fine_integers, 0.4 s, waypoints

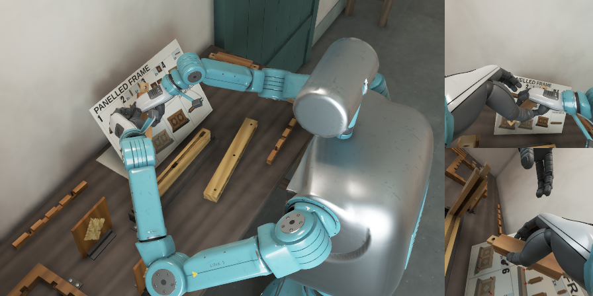R 641 -6 200, 24 13 -96, 62 74 26, 32, tips 15 21 124, 20 69 125, 3 66 125. L 598 62 314, 7 -86 -50, -100 -9 1, 59, tips 15 -10 125, 21 -84 126, 4 -84 125. Base. Camera -10 775 1239, 30 -58 -76, -89 -45 0
64127,-553,20021,10260,27604,3115,3180,1523,2072,12426,2049,6916,12496,348,6590,12507,59816,6214,31356,16662,-15197,9549,5941,1524,-965,12462,2104,-8386,12570,419,-8427,12537,0,0,0

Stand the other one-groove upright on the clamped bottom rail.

64096,-465,20073,10251,27597,3093,1707,1638,4305,11827,2015,5483,12119,391,5798,12223,59793,6312,31381,16670,-15189,9572,5965,1536,-931,12463,2102,-8406,12570,416,-8408,12534,-3475,-3685,-1014
